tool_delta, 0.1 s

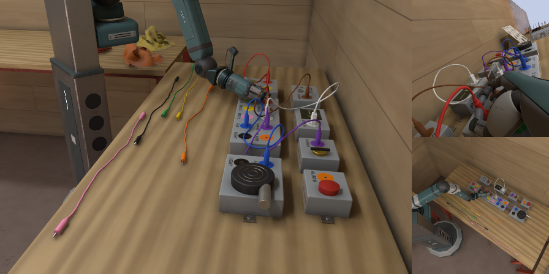R 197 419 1075, 93 37 -3, -1 -6 -100, 0, tips 18 37 105, 21 58 107, 7 45 63. Base. Camera 481, 0 46 89, 100 0 0

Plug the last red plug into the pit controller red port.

R495500501500500500500t501514493i499488493m500500501 B500500500
